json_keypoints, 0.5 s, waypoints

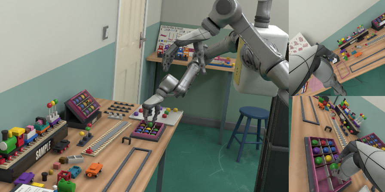R 512 -178 45, 0 0 -100, 78 63 1, 9, tips 16 33 134, 16 68 135, 7 48 70, -11 45 62. L 349 541 506, 0 0 -100, -100 0 0, 104, tips 9 10 133, 25 -112 135, 6 -113 135, -11 -113 131. Base. Camera 324 1904 802, 11 -95 -28, -99 -13 8
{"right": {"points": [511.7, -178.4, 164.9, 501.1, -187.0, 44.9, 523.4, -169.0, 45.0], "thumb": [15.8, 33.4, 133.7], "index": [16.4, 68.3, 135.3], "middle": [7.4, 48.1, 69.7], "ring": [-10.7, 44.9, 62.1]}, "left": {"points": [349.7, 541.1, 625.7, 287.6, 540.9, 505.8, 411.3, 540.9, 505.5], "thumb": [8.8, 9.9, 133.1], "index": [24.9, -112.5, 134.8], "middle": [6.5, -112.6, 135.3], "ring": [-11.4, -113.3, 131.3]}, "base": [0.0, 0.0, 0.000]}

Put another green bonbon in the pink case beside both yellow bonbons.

{"right": {"points": [509.2, -178.6, 160.5, 498.1, -187.6, 40.5, 521.4, -168.7, 40.6], "thumb": [15.8, 32.4, 133.7], "index": [16.5, 69.4, 135.3], "middle": [7.4, 48.1, 69.6], "ring": [-10.7, 44.1, 62.0]}, "left": {"points": [349.5, 541.1, 625.6, 287.5, 540.9, 505.7, 411.2, 541.0, 505.6]}, "base": [0.0, 0.1, 0.000]}
